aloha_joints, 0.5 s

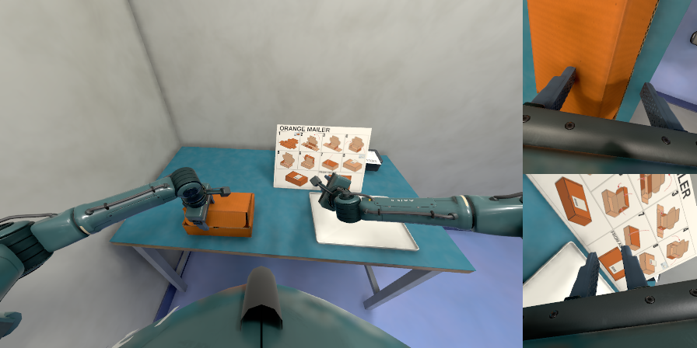R joints 74 50 -110 107 -4 -60 36, 572 -238 173, 89 -7 -44, 39 -35 85, 30. L joints 53 44 -71 105 52 -82 -35, 469 185 121, 24 -1 -97, -97 4 -24, 86. Torso joints 454. Base. Head 0 42. Camera 110 -1 629, 75 0 -67, 0 -100 0
[0.930, 0.764, -1.232, 1.835, 0.914, -1.424, -0.606, 0.78, 1.300, 0.868, -1.919, 1.866, -0.073, -1.055, 0.626, 0.27, 0.454, 0.000, 0.000, 0.000, 0.001, 0.732]

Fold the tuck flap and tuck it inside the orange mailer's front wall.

[0.914, 0.696, -1.259, 1.672, 1.009, -1.434, -0.696, 0.77, 1.456, 0.867, -2.003, 1.729, 0.142, -0.925, 0.262, 0.27, 0.453, 0.000, 0.000, 0.000, 0.003, 0.731]
